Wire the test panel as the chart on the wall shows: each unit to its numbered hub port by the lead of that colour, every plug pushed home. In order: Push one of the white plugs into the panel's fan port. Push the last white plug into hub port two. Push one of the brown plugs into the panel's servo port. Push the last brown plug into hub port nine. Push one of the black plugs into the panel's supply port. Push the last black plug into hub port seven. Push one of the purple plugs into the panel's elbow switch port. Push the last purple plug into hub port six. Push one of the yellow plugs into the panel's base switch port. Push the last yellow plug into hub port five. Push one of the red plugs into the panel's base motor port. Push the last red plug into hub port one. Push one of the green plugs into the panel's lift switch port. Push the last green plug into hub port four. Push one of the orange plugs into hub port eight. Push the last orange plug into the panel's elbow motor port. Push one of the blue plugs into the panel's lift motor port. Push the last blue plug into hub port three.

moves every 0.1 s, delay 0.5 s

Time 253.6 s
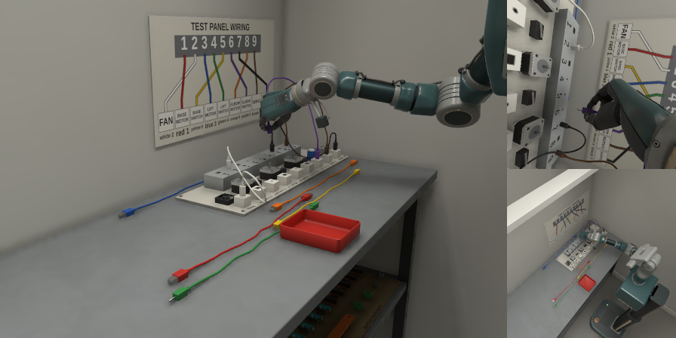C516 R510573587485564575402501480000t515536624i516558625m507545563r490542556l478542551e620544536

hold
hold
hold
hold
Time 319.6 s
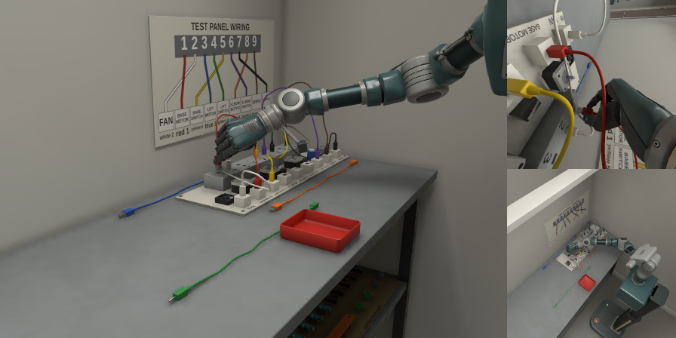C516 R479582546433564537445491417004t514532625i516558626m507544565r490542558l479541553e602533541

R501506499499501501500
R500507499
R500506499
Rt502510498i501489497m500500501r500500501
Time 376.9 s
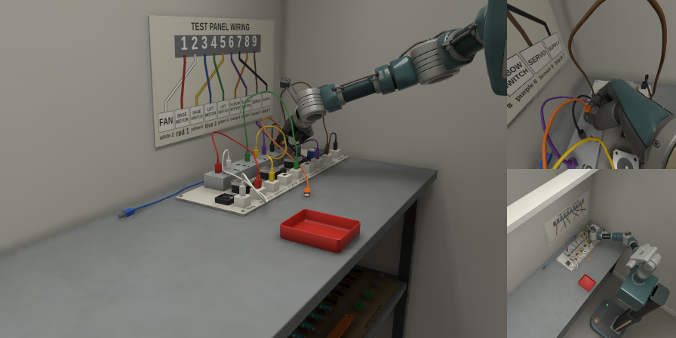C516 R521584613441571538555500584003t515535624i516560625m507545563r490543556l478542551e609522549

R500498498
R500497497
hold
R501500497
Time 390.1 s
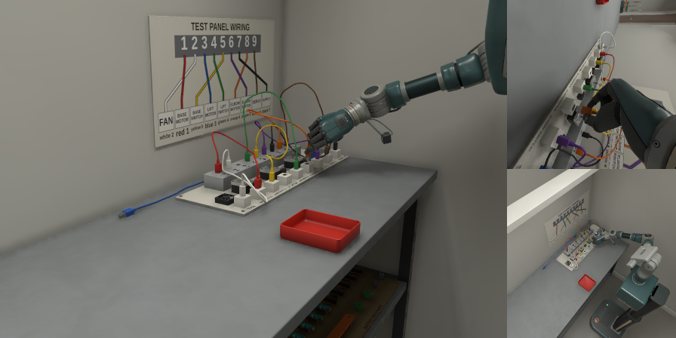C516 R539584580435563543445500416004t516533624i516559625m507545563r490542556l478542551e649520547

R499503499
hold
hold
hold
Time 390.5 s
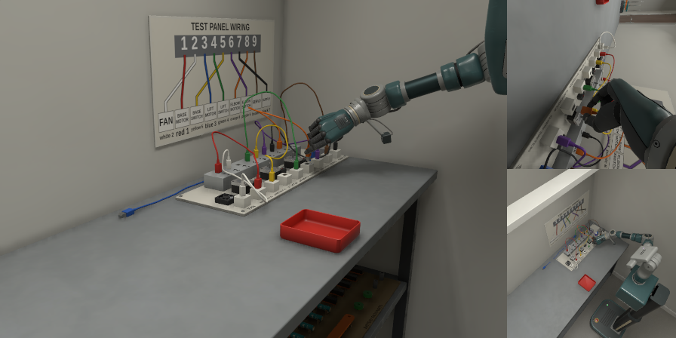C516 R539584580435563542445500416004t516533624i516559625m507545563r490542556l478542551e649520547

R500501499e499508497
R499503499e498511496
R499505499e498510496
R500505499e498508497
hold
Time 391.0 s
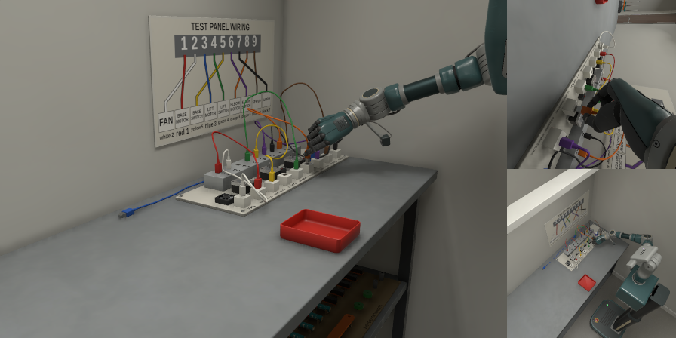C516 R539585580435563542445498416004t516533624i516559625m507545563r490542556l478542551e648521547

hold
hold
hold
hold
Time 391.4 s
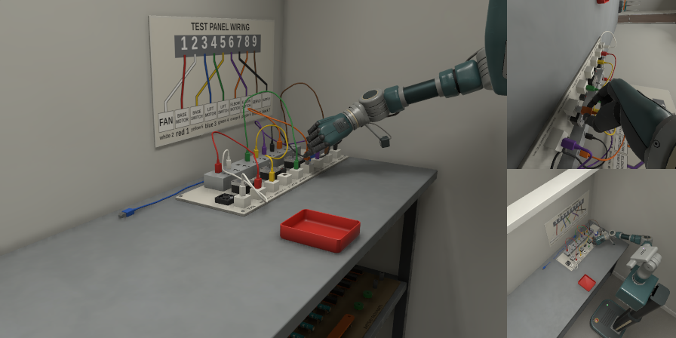C516 R539587581435563542445498416004t516533624i516559625m507545563r490542556l478542551e648525545

hold
R500502498
R500504498
R501504499
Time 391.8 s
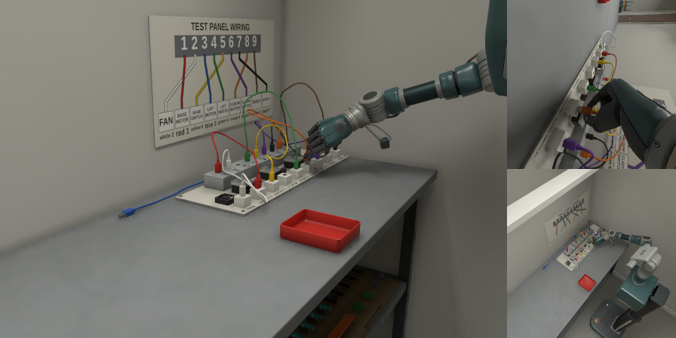C516 R539587581435563542445498416004t515533624i516559625m507545563r490542556l478542551e648525545

R501503499
hold
hold
R500504499500500501500t504517494i503482493r500501500
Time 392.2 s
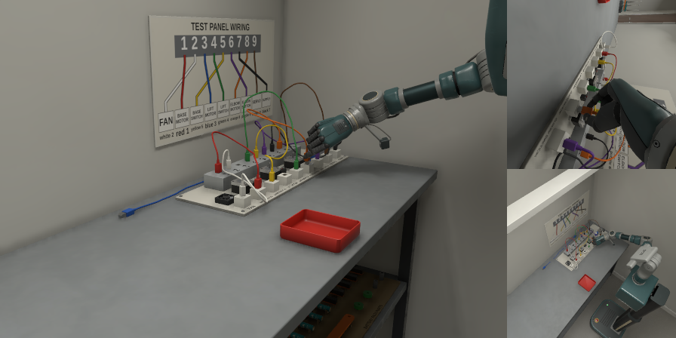C516 R539588581435563542445498417004t515533624i516559625m507545563r490542556l478542551e648525545

R501506499498502501500t504518494i503481493
R501507499497503501500t504518494i503481492
R501508500497503502500t504518494
R501508500497503501500i503480492
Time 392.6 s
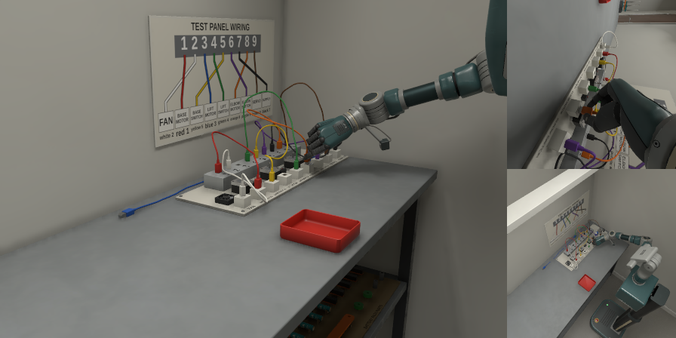C516 R539588581434563542445498416004t515533623i516559625m507545563r490542556l478542551e648526545

Rt506518494
R500507499
R500507499
hold
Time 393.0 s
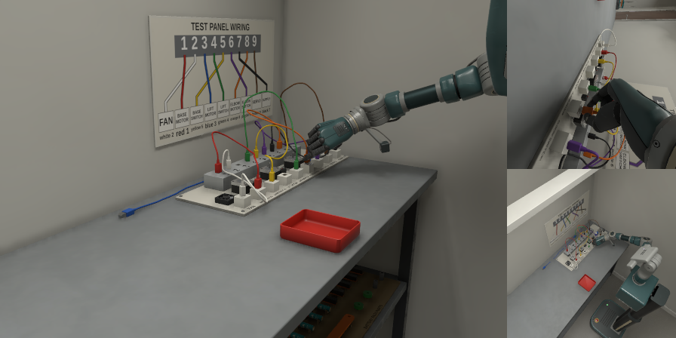C516 R539589581434562542442493418003t514534623i517559625m507545563r490543556l478542551e648528544

hold
hold
R500502499t503509497i500489496
R500499499t500501500i500499500
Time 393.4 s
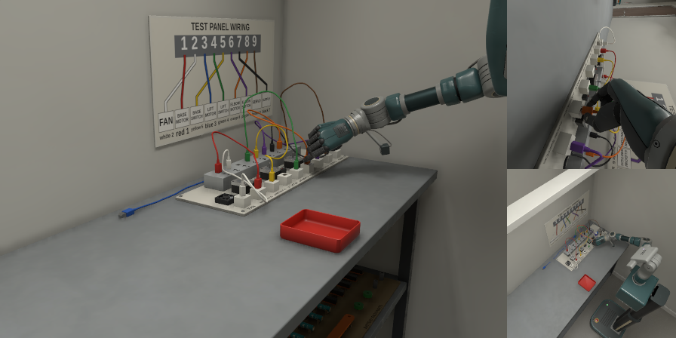C516 R539590581434563542441492419003t515534623i518559625m507545563r490543556l478542551e648528544

R500497500t500499500i500501500e501503498
R500496500t500499500i501502500e500505497
Rt500498500e500503498
R500497498t500497500i500502500
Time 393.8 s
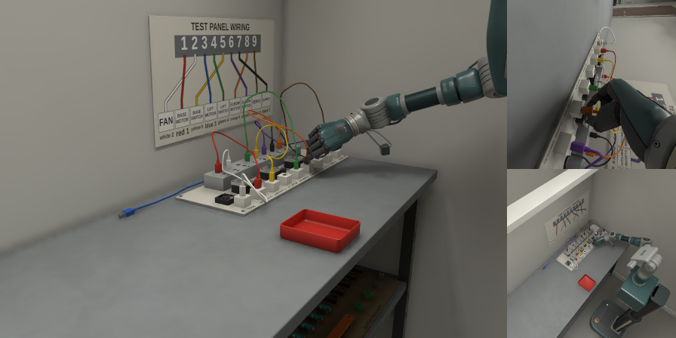C516 R539590581434563542441492420003t515534623i518559625m507545563r490543556l478542551e648528544

Rt500496500i500504500
Rt500498500m500500501
Rt500498500i499503500m500499505r500500503l500499501
R501498498t500497501i498503500m500499506r500499504l501498505
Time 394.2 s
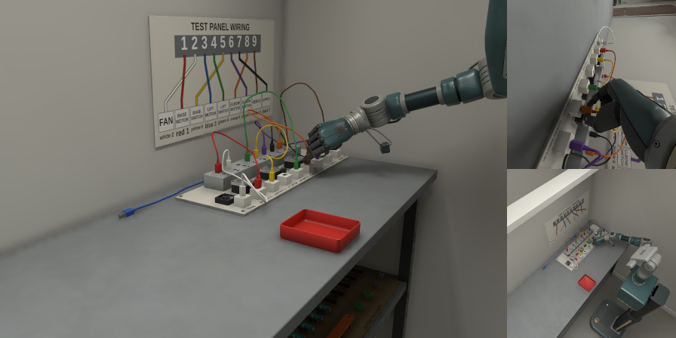C516 R539589581435563542441492420006t515532624i518562626m507545563r490543556l478542551e648529543

R507493494501500500500m499500506r500498507l500498504
R514486489502500499500i498502500m499500506l501499506
R520478482501502498500m499500505r500500503
R522472476499504497500r500500502l501500504
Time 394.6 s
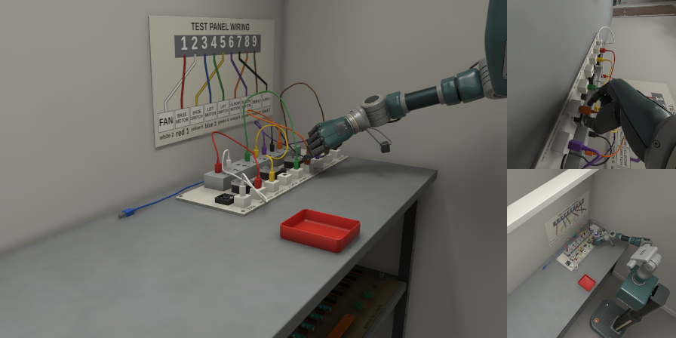C516 R539589581435563542441492420011t515529624i518566626m507544564r490543556l478542551e649529543

R517475475498506495500m500500502r500500502l500500502
R511480477497507494500
R507482479496508494500r500499501l500500501
R508482480495508494500r500499501
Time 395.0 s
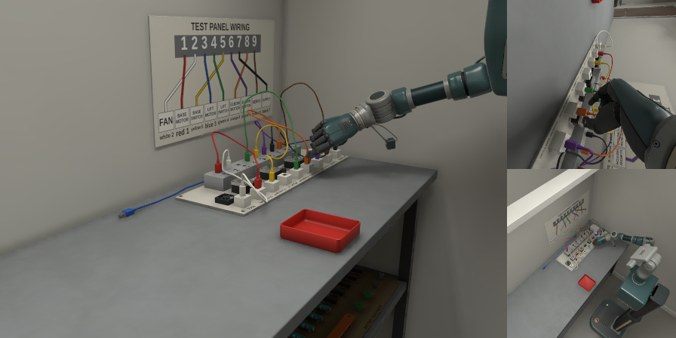C516 R544583577436564544440495420015t515526625i516568626m506544572r490541563l479539557e656522544

R506484480495508494500
R502487481495507495500
R498488483495507495500
R498489483495508495500
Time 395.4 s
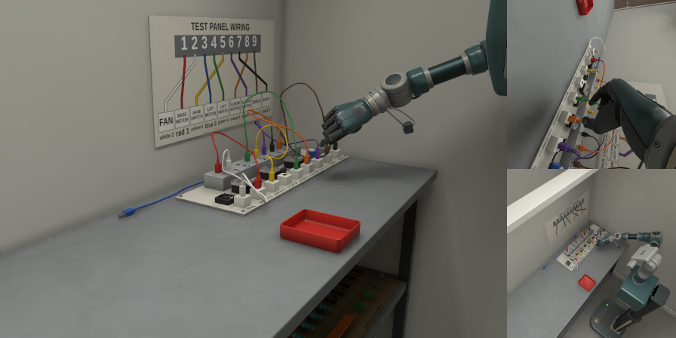C516 R551574567447570547432497427015t515526625i515568626m506543574r490541565l479539559e663504546

R499489483495508495500
R496489481493510494500
R485486474490514492500e486512506
R473485469487519491500e472527509
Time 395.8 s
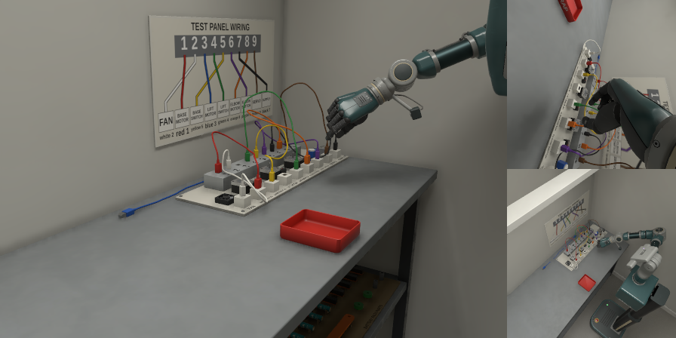C516 R553569560458578547424498435015t515526625i515568626m506543574r490540566l479539560e664497547

R462487469485521492500
R456492469483521493500
R453492471482521494500
R453493471482521496500
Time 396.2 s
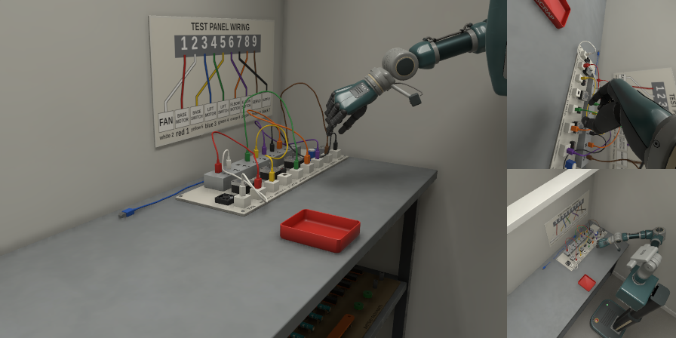C516 R551564551473586543414499448015t515526625i515568626m506543574r490540566l479539560e661499548

R453494472483521498500
R453494472483521499500
R453494472482521501500
R453494471482521503500
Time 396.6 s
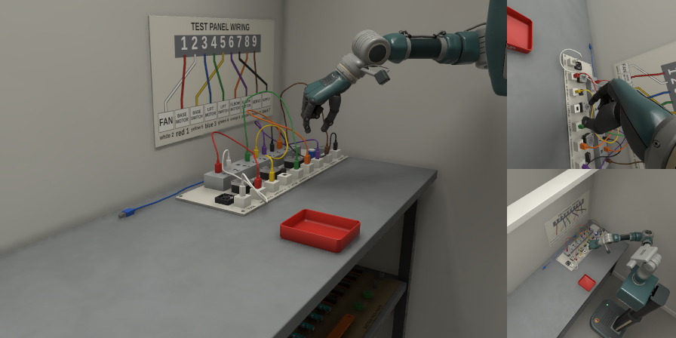C516 R533560538494597524403499478015t515526625i515568626m506543574r490540566l479539560e639517551

R454495472483521504500
R457496473484520505500e463513481
R461496475486518506500
R467496478488515506500
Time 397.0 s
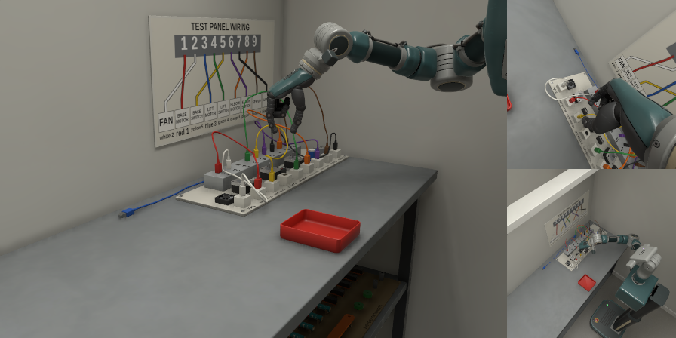C516 R512558525500600498400500510015t515526625i515568626m506543574r490540566l479539560e614528547

R475497483491512505500
R483498488494508504500
R492499493497504502500
hold
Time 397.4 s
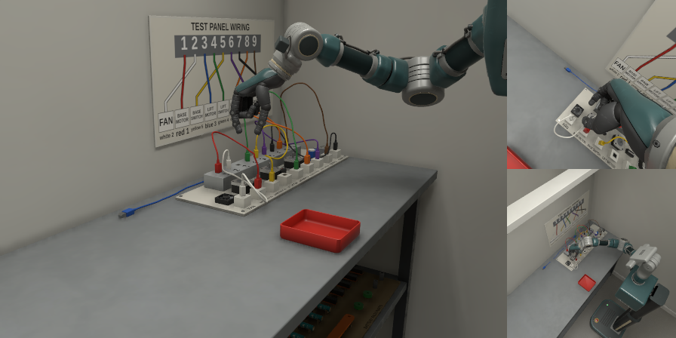C516 R492556513489596474408500539015t515526625i515568626m506543574r490540566l479539560e597534538

hold
hold
B501505500
B505517500
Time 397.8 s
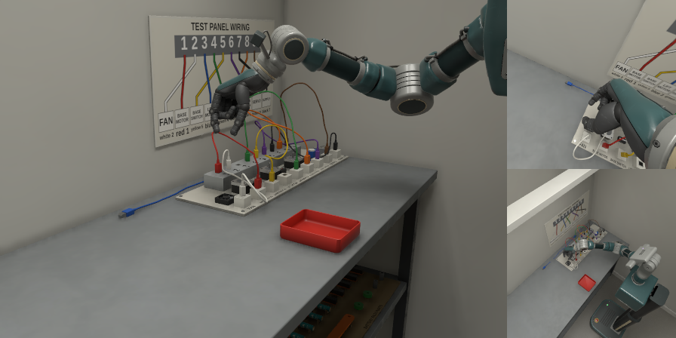C516 R484555508480592466413500550015t515526625i515568626m506543574r490540566l479539560e591538533

B510532500
B514544500
B516552500
B517554500
B516551499
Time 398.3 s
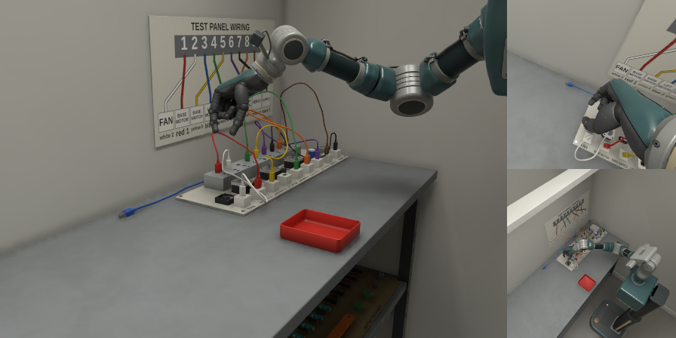C516 R483555507480592466414500550015t515526625i515568626m506543574r490540566l479539560e589538531

B513543499
B509531500
B505516500
hold
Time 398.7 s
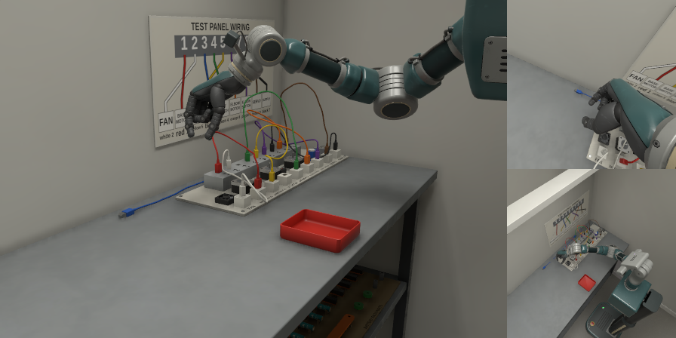C516 R467555493480592467413500550015t515526625i515568626m506543574r490540566l479539560e572538516

hold
hold
hold
hold
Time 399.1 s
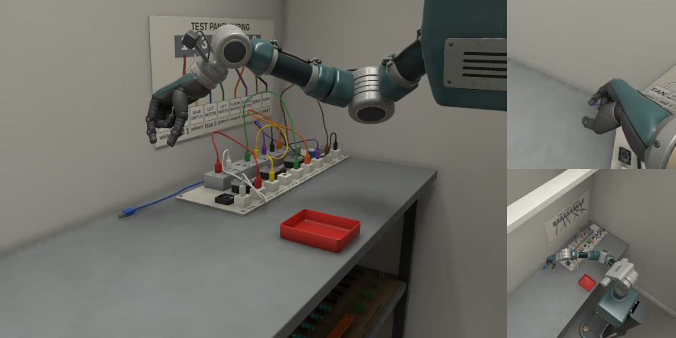C516 R453555481480592467413500550015t515526625i515568626m506543574r490540566l479539560e561538507

hold
hold
hold
R501500499
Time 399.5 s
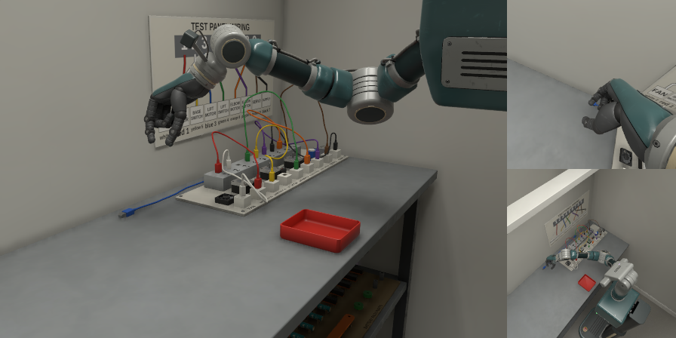C516 R454555483480592466414500550015t515526625i515568626m506543574r490540566l479539560e562538507

R500505498e499505500
R500513498e499513500
R500519498e500520500
R500520499e500521500
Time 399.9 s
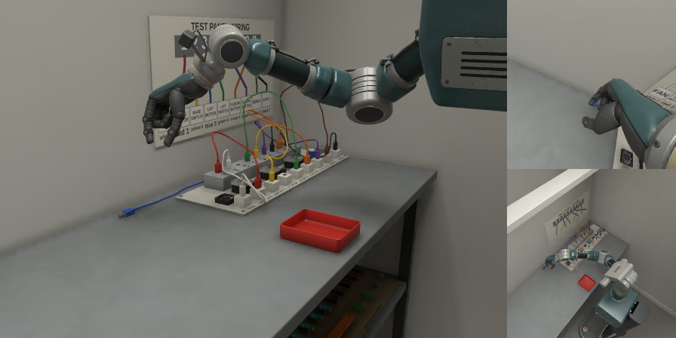C516 R454555482480592467414500550015t515526625i515568626m506543574r490540566l479539560e561538507

R500516499e499518500
R501508498
R501502498
hold
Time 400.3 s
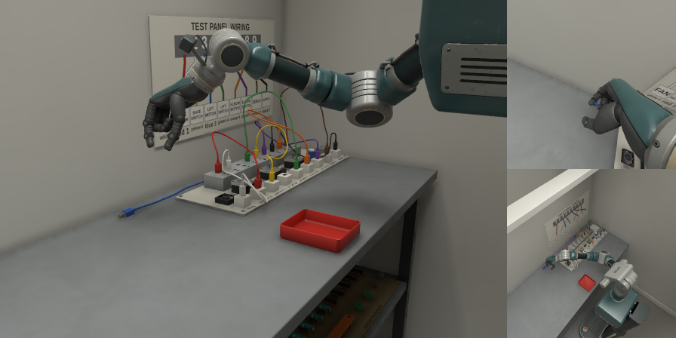C516 R454559482480592467414500550015t515526625i515568626m506543574r490540566l479539560e561543507

hold
R500500499
hold
R497504504
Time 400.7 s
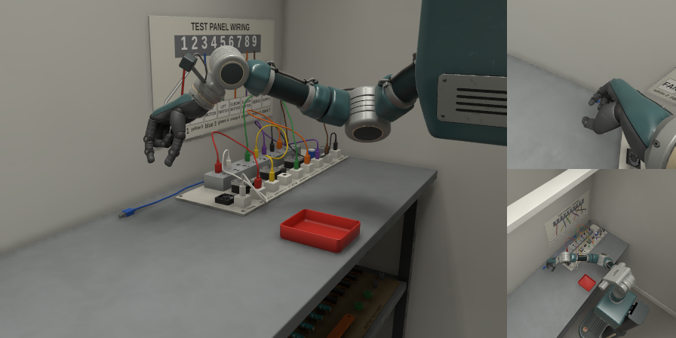C516 R454565482480592466414500550015t515526625i515568626m506543574r490540566l479539560e561548507

R492510512
R486517522501501499500
R482522529502502499500
R478527534502502499500
R476530539502502499500
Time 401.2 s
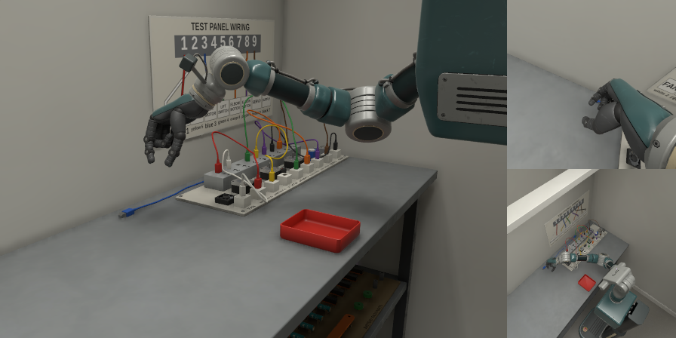C516 R453565482480592466414500550015t515526625i515568626m506543574r490540566l479539560e561548507

R479530535
R484527527502502500500
R490521516
R496517506
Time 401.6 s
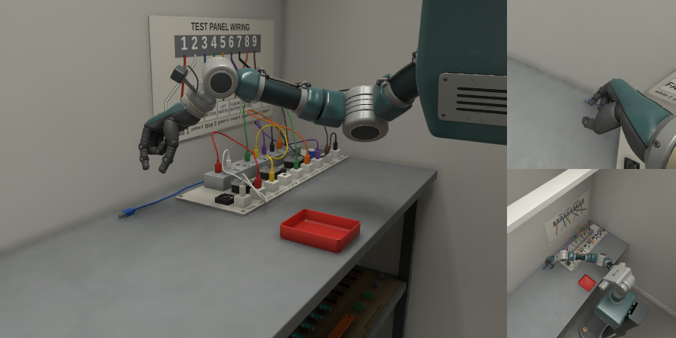C516 R447574493481593468414500552015t515526625i515568626m506543574r490540566l479539560e557547505

R500511500
R501504498501500500500
hold
hold
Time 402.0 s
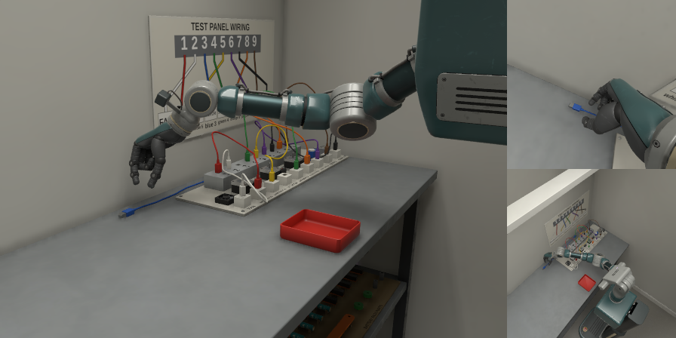C516 R438586508482594470416501554015t515526625i515568626m506543574r490540566l479539560e551545502

R498502497497500502500
R495505495493500505500
R493509492489499507500
R491511491486499509500
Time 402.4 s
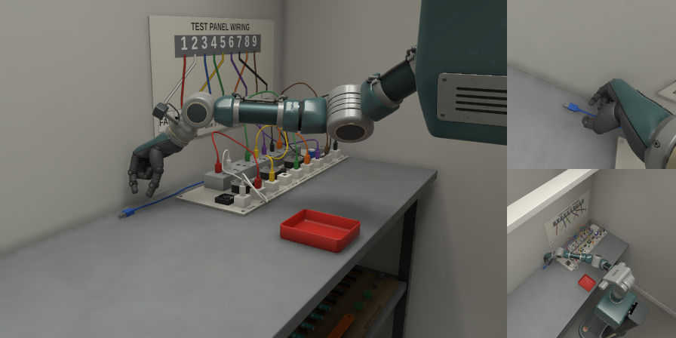C516 R438590508482594471416500554015t515526625i515568626m506543574r490540566l479539560e551546501

R491514491485499509500
R492515491487499508500
R495514494492499506500
R499513496
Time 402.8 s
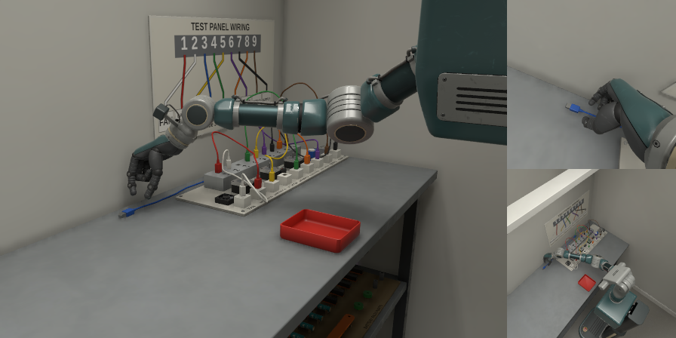C516 R436592507477591464415500553015t515526625i515568626m506543574r490540566l479539560e550548499

R501508498
Rt499499500
R501504498
Rt498499500
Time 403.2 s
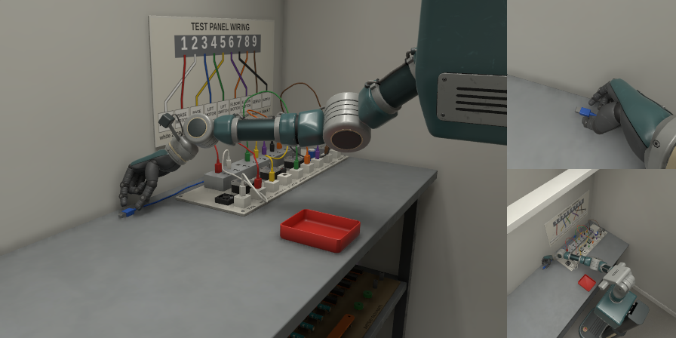C516 R431598503468578446414501551015t515526625i515568626m506543574r490540566l479539560e547550494

Rt498503500i499496500
R502501498t498505500i499494500
R503498498i500494500
R503498498t499505500i500493500
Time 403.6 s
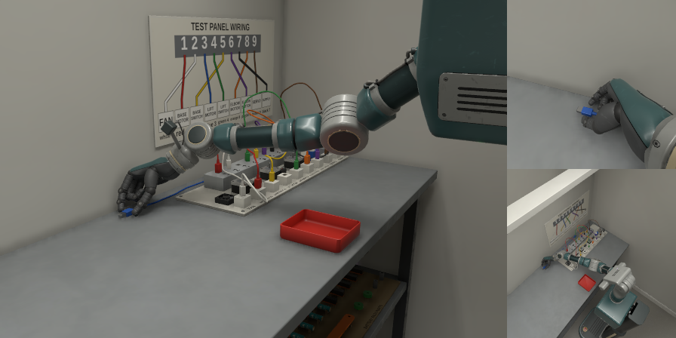C516 R431599503467577445414499551015t516526625i516568626m506543574r490540566l479539560e546550493

R502498498500500500500t500505500i501493500
Rt500505500i501493500
Rt500501499i500497499
Rt500506498i501493497r500500499l500500499
R501498499t501511496i502489495m500500497r500500497l500500497
